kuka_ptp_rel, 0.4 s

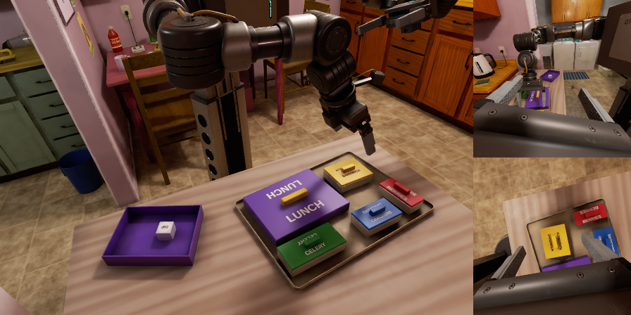R joints 89 29 -94 101 -63 -3 -88, 553 -103 142, 14 37 -92, 93 -36 0, 110. L joints 68 41 -57 99 -47 47 -135, 492 82 349, -29 -95 -12, -90 32 -29, 110. Torso joints 785. Camera 833 -685 562, -63 49 -60, 67 73 -12

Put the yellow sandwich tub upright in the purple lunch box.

R: PTP_REL {A1 -1.94, A2 -0.18, A3 -0.72, A4 -0.99, A5 1.37, A6 -1.42, A7 -1.56}
R: GRIP(70.8)
